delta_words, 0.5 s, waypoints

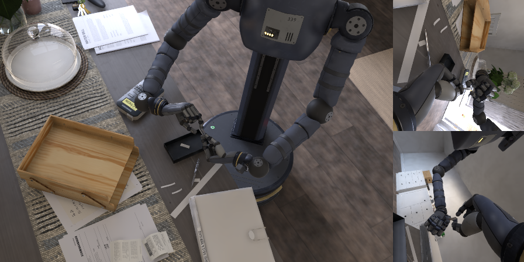R 86 1278 894, 61 36 -70, 68 -69 24, 7, tips 15 31 124, 15 63 125, 6 44 74, -10 40 66, -22 39 60. L 115 1303 871, -55 -30 78, 69 -69 22, 0, tips 15 -41 124, 17 -51 126, 7 -44 64, -10 -43 57, -22 -42 52. Camera 1433, 5 82 57, 100 -7 0

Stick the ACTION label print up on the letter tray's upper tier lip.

R right 5 near 1 tipnear 1 ccw 1 close 5t500503500i501496500m500500500r500500499l500500500 L right 0t502492497i501506498m500500500r500500500l500500500
